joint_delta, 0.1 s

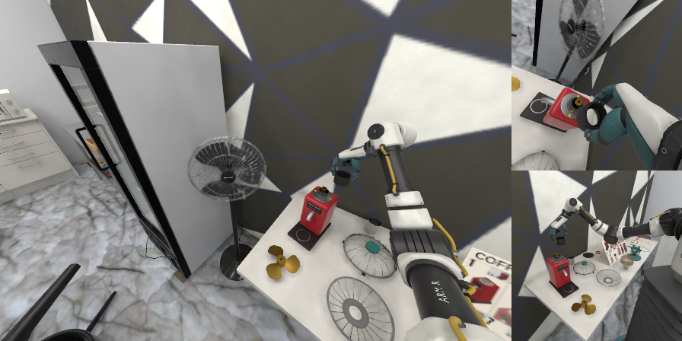R joints 47 47 81 59 -99 -26, 527 -492 329, -1 -2 -100, 91 42 -2, 52, tips 15 12 124, 24 80 125, 6 79 125, -10 43 56, -22 42 51. Torso joints 404. Base. Camera 83 -27 725, 80 -20 -57, -24 -97 0

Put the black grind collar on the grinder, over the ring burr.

R536459441505477401485t501515498i499493499m500493498r500500500l500500500 B500500500
